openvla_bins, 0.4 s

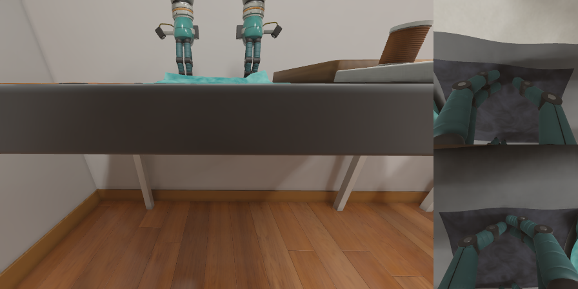R 105 -223 470, 1 92 39, -2 39 -92, 1, tips 0 -7 143, 12 8 146, -12 14 145. L -94 -224 475, 1 92 39, 1 -39 92, 20, tips 0 21 145, 12 -18 147, -12 -15 147. Base. Head 0 23. Camera 1, 0 -92 -39

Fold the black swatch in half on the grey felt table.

128 128 126 128 128 128 129 128 115 129 128 142 128 128 137 129 128 128 126 128 128 128 131 128 135 129 128 118 128 128 116 128 128 128 128 128 128
